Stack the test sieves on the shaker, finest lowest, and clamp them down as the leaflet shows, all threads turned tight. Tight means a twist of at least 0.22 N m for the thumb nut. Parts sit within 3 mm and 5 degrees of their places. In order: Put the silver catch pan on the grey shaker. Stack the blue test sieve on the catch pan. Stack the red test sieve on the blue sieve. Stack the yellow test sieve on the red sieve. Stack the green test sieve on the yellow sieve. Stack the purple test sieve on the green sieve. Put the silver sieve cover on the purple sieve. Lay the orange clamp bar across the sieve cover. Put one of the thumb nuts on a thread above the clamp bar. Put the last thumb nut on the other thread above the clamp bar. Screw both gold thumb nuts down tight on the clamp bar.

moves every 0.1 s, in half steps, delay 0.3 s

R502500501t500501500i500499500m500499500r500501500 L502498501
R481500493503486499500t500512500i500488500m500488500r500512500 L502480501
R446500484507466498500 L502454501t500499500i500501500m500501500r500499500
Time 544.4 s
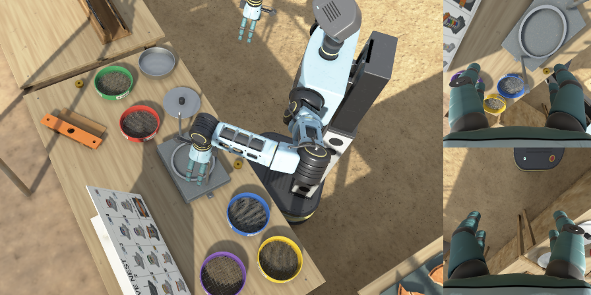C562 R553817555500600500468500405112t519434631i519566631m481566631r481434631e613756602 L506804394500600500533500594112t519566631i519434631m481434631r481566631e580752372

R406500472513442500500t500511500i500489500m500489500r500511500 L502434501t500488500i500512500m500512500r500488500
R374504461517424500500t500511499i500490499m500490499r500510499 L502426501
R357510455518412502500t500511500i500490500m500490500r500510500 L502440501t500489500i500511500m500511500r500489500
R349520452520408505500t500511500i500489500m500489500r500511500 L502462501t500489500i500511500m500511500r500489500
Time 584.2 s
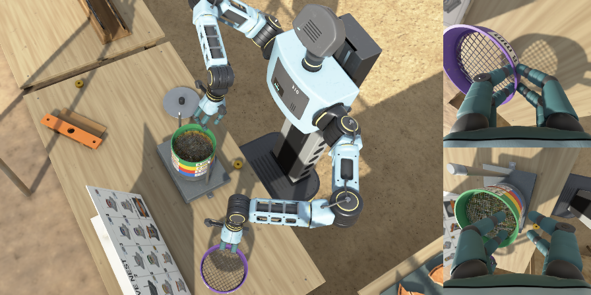C562 R509808442488599490576516563036t518474631i519526631m481526631r481474631e506749524 L530838342494597476519524595000t519504630i519492631m481492630r481504630e610776351

R444586627509514492500 L486362602500540500500
R451604619509514492500 L486366605501564498500
R454616609509514492500 L486374614501580498500
R458624603508512491500 L484386625500588500500
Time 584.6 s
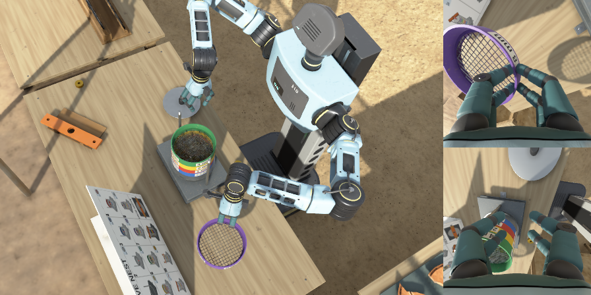C562 R498816463493600494582510557037t518474631i519527631m481527631r481473631e505757543 L527816357492597476527525593000t519504629i519492631m481492630r481504630e607768354

R462624591508512491500 L483404635500592500500e466456527
R470620577507510492500 L481422646500592500500t500479487i500537471r500470477e457458531
R481598554505508496500e502550524 L478444656500592500500e448464535
R491572532 L478464660500592500500e440472537
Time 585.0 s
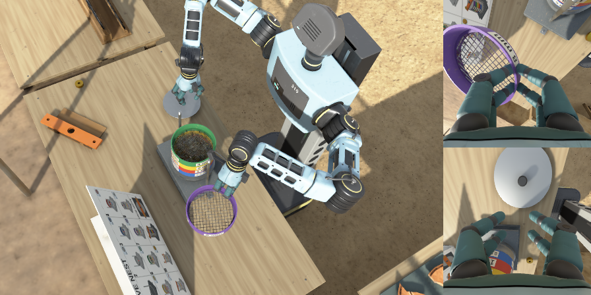C562 R491835479498600498586503551037t518474631i519527631m481527631r481473631e505768555 L525798376483597482565524572000t519504629i519492631m481492630r481504630e603761357

R497542514 L476484664500594500500
L478504656502592501500
R502508501 L483546619502588501500
L491582576502578501500
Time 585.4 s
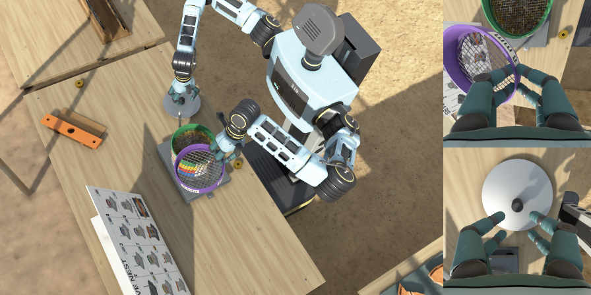C562 R488848486500600500587500549037t518474631i519527631m481527631r481473631e506775559 L521791401477597491592524532000t519504630i519492631m481492630r481504630e594756363

L498590536502554501500
L502574513
L504546505
L502522504502506501500
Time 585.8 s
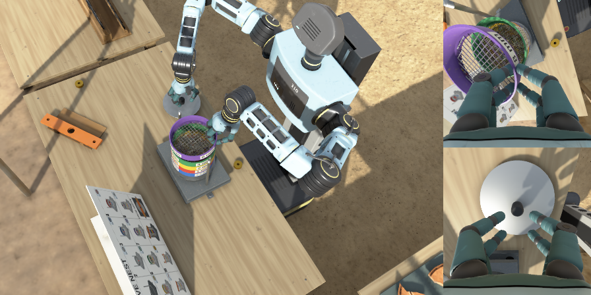C562 R488849486500600500587500548037t518474631i519527631m481527631r481473631e506775559 L518800416476597501597524490000t519504630i519492631m481492630r481504630e587761364

L503508502t500480488m500534474r500470478
hold
hold
hold
